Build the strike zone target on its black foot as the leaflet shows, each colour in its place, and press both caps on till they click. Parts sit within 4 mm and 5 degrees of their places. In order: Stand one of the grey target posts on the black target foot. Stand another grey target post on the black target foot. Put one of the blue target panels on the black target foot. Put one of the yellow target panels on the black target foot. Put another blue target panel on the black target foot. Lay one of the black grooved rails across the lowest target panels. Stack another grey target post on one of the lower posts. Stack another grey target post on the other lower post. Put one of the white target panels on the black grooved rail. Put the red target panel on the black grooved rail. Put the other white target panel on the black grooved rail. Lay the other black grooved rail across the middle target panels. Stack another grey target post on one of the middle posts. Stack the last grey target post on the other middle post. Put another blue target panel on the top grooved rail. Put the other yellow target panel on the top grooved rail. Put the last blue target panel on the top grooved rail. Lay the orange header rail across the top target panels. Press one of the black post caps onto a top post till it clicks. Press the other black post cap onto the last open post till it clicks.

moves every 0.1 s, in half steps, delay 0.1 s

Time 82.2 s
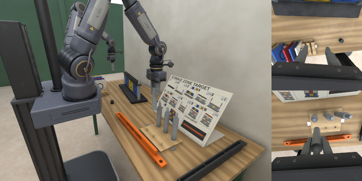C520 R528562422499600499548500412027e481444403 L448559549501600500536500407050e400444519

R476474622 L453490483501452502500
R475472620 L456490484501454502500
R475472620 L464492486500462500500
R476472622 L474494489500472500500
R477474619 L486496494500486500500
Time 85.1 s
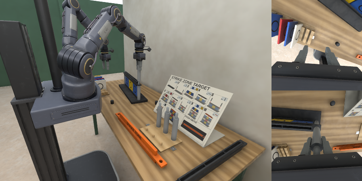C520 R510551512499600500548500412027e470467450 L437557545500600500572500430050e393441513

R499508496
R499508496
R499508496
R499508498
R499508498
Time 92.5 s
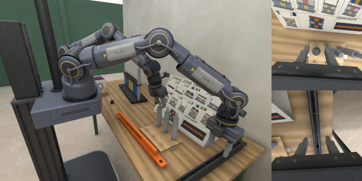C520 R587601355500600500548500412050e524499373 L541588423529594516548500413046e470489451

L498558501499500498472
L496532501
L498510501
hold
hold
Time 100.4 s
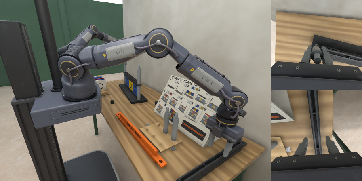C520 R587600355500600499548500412050e524499373 L476558618530594516548500412027e412479550

hold
L498494499
L498472499
L498444499
L494414495
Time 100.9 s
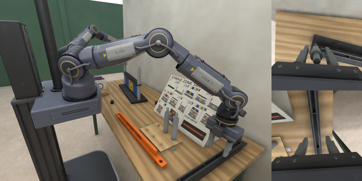C520 R587600355500600499548499412050e524499373 L476557618529594516548500412046e411478549

L486402489499500502476
L461434466497500505500
L433486443494500508500
L417530431495500510500e441450472
L417552433495500512500
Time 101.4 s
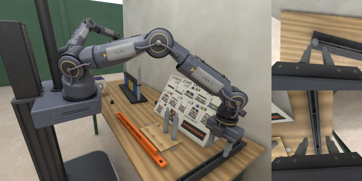C520 R587600355500600499548500412050e524499373 L468541611526595514548500412024e405466543

L419560432493500512500
L421560432493502511500
L421560430493502511500
L419560432493500511500
L417562431493500512500
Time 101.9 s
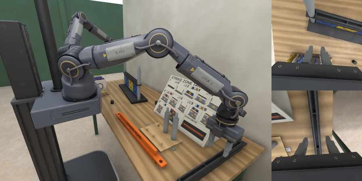C520 R587600355500600499548500412050e524499373 L446558591516598508548500412022e393457535

L417562431493500512500
L419562430493500512500
L419562430493500511500
L422558434495500510500
L425554437495500510500
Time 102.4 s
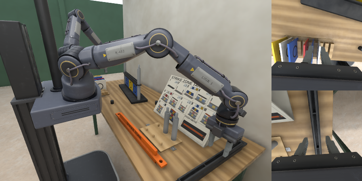C520 R587600355500600499548500412050e524499373 L425574573506600503548500412022e390455533

L438544447496500507500
L456532463496500507500
L475516480
hold
hold
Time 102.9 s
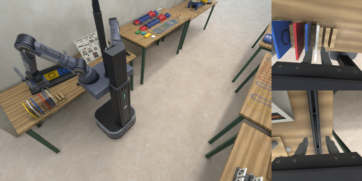C549 R447754679501600500568499574050e451653613 L307737447500600500567500574022e343609434

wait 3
L500500498
hold
hold
L500500498
hold
L500504498
L502520500500498500500
L500540500500496500500
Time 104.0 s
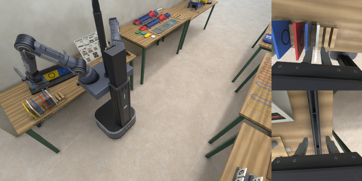C549 R448754679500600500568500574050e451653613 L307739447501600500567500574022e341610434

L500548500
L500544500500500500478
L500526498
L500510498
hold
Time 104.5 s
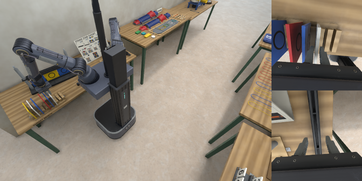C549 R447754679501600500568500574050e451653613 L307747447501600500566500575008e335616436

hold
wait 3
L502472498
L500442500502498502500
L494408506502494502500
L485394515500486500500
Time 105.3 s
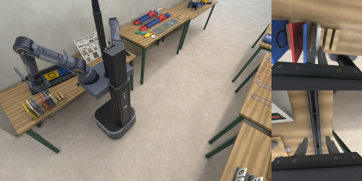C549 R447754679501600500568499574050e451653613 L307740447500600500566500576008e342610434

L464400537500472500500e544462508
L450424552500458500500
L440442560500450500500
L437454563500448500500
L439462562500450500500
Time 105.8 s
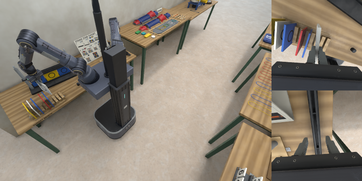C549 R447754679501600500568499574050e451653613 L295718459500600500538500593007e346605440

L439462562502450500500
L439460562502450500500
L440462560500450500500
L438462559500448500500
L439462562500450502500
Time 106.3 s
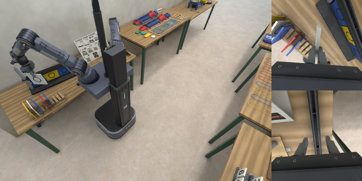C549 R447754679501600500568499574050e451653613 L280710474501600500497500600007e340608447

L439460562500450502500
L439460564500448500500
L440464558500450500500
L444472556500454502500
L458498540500466502500
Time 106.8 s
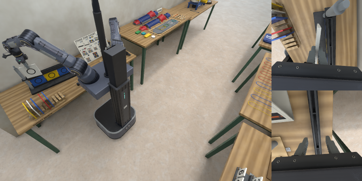C549 R447754679501600500568499574050e451653613 L262699492501600500449501586007e330618464

L479524523502480500500
L490524506
hold
L500500498500500502500
hold
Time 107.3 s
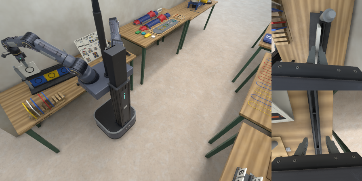C549 R447754679500600500568500574050e451653613 L257702496501600501438500578007e327622467

L502498498
hold
L500498500
L496498504
L494498506
L496498506
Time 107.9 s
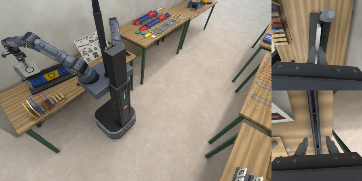C549 R447754679500600500568500574050e451653613 L257702497500600500438500578007e327623467

L496498506
L496498506
L494500506
L496500506
L494498506
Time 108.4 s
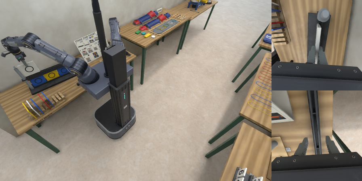C549 R447754679500600500568500574050e451653613 L255702499501600500438500578007e326625469

L496498504
L498502502
L500508500
L502510498
L502510498
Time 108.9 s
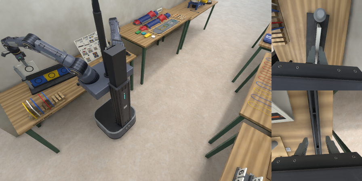C549 R447754679500600500568500574050e451653613 L254704500500600500438500578007e324627470

L502508498
L500508498
L500508498
L502510498
L502510498
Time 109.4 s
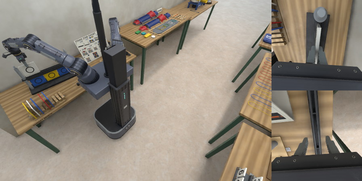C549 R447754679500600500568500574050e451653613 L254707500501600500438500578007e324628470

L502508498
L502508498
L502510498
hold
hold
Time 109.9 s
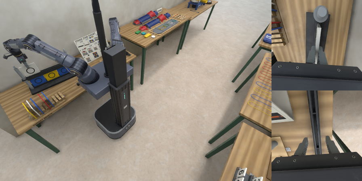C549 R448754679500600500568500574050e451653613 L254708500500600501438500578007e324628470

L500506498500500500515
hold
hold
hold
hold
L502496498
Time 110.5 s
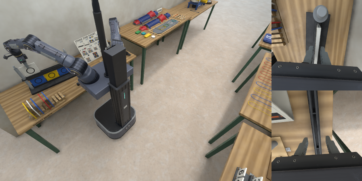C549 R447754679501600500568500574050e451653613 L254709500501600500438500578022e323629470

L502470498
L504444496500502500500
L511420482500510500500
L521414467500520500500
L534448445500532500500e530450449
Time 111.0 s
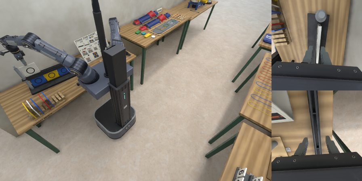C549 R447754679501600500568500574050e451653613 L255697498500600500442500581022e326625469

L545494428500542500500
L551534416500548500500
L551554420500548500500
L551562420500548500500
L551562418500550500500
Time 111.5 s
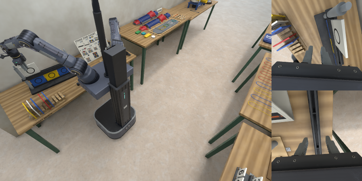C549 R448754679500600500568500574050e451653613 L269703477500600500482500598022e336611451

L549560420500550500500
L549562420500548500500
L551562420500548500500
L551562418500548500500
L551562418500550500500
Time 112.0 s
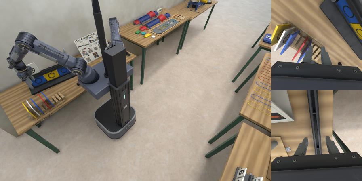C549 R447754679500600500568500574050e451653613 L282719456500600500527500596022e340610440

L549562422500548500500
L551562420500550500500
L549558424500546500500
L541548438498538500500
L528534457498526500500
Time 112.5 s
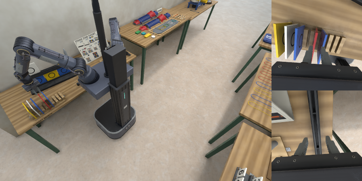C549 R447754679500600500568500574050e451653613 L294735437500600500563500578022e340613430

L515516477500514500500
hold
hold
hold
L500520500
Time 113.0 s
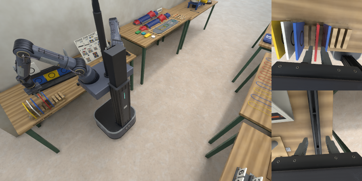C549 R447754679501600500568499574050e451653613 L296737435500600500568500574022e340614428

L498540500
L500550498
L500542498500500500478
L502526500
L502510500
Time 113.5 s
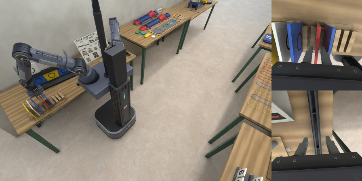C549 R447754679501600500568499574050e451653613 L296747435500600500567500574022e334620428

hold
hold
hold
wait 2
L500472498e516484495
L500440498e534464495
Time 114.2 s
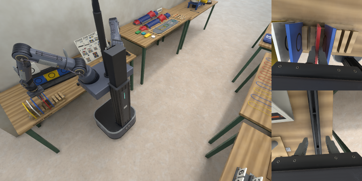C549 R447754679501600500568499574050e451653613 L296747435500600500567500574007e335620428

L500404498e554444500
L502384500e566436507
L506374504500496500500
L512380510500488500500
L523400527500474500500
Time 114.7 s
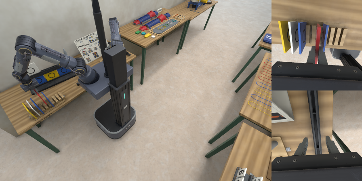C549 R447754679501600500568499574050e451653613 L296720435500600500566500575007e352603430

L534430543500458500500
L540460550500450500500
L542478552502448500500
L538488556502450498500
L531492563500448498500
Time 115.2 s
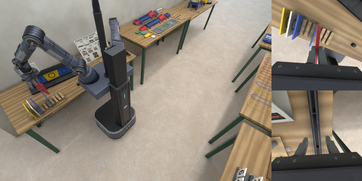C549 R447754679501600500568499574050e451653613 L305706447500600500532500595008e364596435

L517492575500448500500
L500492588500448500500
L480492599502454500500
L462494609502458500500
L451494614502460500500
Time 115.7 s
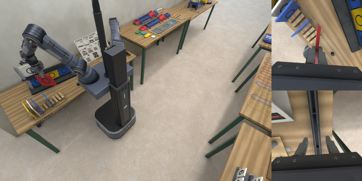C549 R448754679500600500568500574050e451653613 L306705467500600500492500600007e360597438

L449494614500460500500
L449492614500460502500e434536553
L451492610500462502500
L449492612502462502500
L452494608502464500500
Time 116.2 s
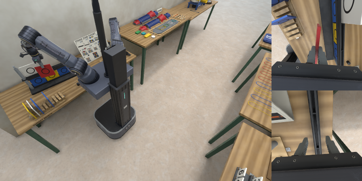C549 R447754679501600500568499574050e451653613 L293703497500600499458501591007e343605451

L462496585502472500500
L473496561500480502500
L485496529500488502500
L496498508
hold
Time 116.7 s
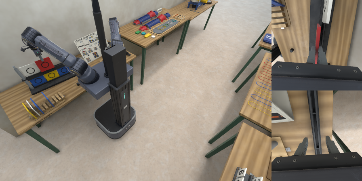C549 R448754679500600500568500574050e451653613 L284702517500600499438501578007e334613466

hold
hold
L500498498
L498498500
L496498504
L494498506
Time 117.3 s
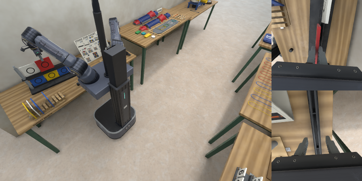C549 R448754679500600500568500574050e451653613 L283702518500600500438500578007e334614466

L492498506
L492500506
L494500506
L494498506
L494498506
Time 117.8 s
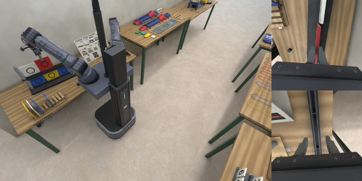C549 R447754679500600500568500574050e451653613 L281703520500600500438500578007e333615468

L496502504
L500506500
L502508498
L502510498
L500510498
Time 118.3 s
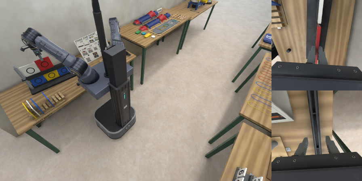C549 R448754679500600500568500574050e451653613 L280705521500600500438500578007e332616469

L500508498
L500508498
L502508498
L500508496
L500508496
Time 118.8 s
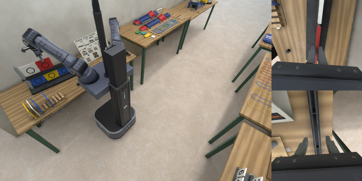C549 R448754679500600500568500574050e451653613 L280707521500600500438500578007e331617469

hold
L500500498
hold
hold
hold
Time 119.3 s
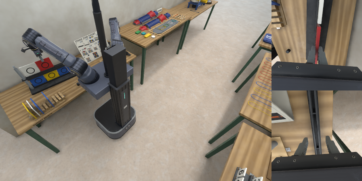C549 R448754679500600500568500574050e451653613 L280707521500600499438501578007e331617469

hold
hold
L500498496502500500515
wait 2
L502498498
hold
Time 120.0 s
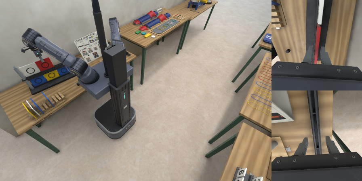C549 R448754679500600500568500574050e451653613 L280707521500600500438500578022e331617469

hold
L500494498
L500472498
L500448492500502500500
L501434468500512500500
